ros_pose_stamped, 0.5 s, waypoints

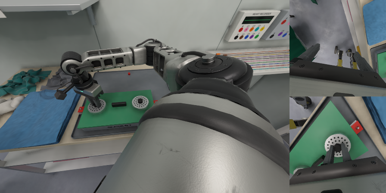R 427 -210 86, 1 1 -100, 99 11 1, 22. L 490 255 257, 0 0 -100, 0 -100 0, 110. Base. Head -60 48. Camera 77 -68 467, 34 -58 -74, -87 -50 0
right_pose: {position: {x: 0.4274, y: -0.2101, z: 0.0859}, orientation: {x: 0.666, y: 0.746, z: 0.004, w: 0.001}}
right_gripper: {position: 0.0224}
left_pose: {position: {x: 0.4902, y: 0.2547, z: 0.2568}, orientation: {x: 1.000, y: 0.001, z: 0.001, w: 0.001}}
left_gripper: {position: 0.1100}
base: {forward: 0.0000, left: 0.0000, turn_left: 0.000}
head: {pan: -1.047, tilt: 0.836}

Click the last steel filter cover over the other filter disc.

right_pose: {position: {x: 0.4270, y: -0.2102, z: 0.0810}, orientation: {x: 0.669, y: 0.743, z: -0.001, w: -0.001}}
right_gripper: {position: 0.0321}
left_pose: {position: {x: 0.4918, y: 0.2543, z: 0.2560}, orientation: {x: 1.000, y: 0.001, z: 0.000, w: 0.000}}
base: {forward: 0.0001, left: 0.0001, turn_left: 0.000}
